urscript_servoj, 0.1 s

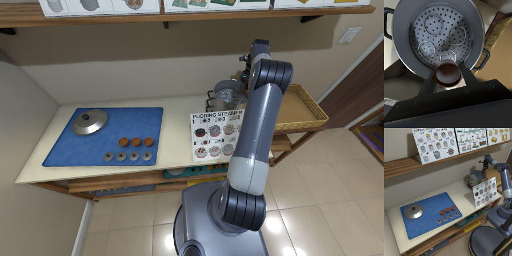R joints 21 59 37 0 84 -59, 647 -225 1055, 0 0 -100, 62 -79 0, 58. Torso joints 577. Base. Head -6 54. Camera 14 145 1593, 58 -6 -81, -10 -99 0
servoj([0.3671, 1.0294, 0.6514, 0.0017, 1.4613, -1.0299])
rq_move(120)
set_torso([0.577])
set_base([0.000, 0.000, 0.0000])
set_head([-0.1008, 0.9494])

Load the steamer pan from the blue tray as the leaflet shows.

servoj([0.3672, 1.0328, 0.6567, 0.0016, 1.4525, -1.0301])
rq_move(143)
set_base([0.000, 0.000, 0.0001])
set_head([-0.0997, 0.9494])
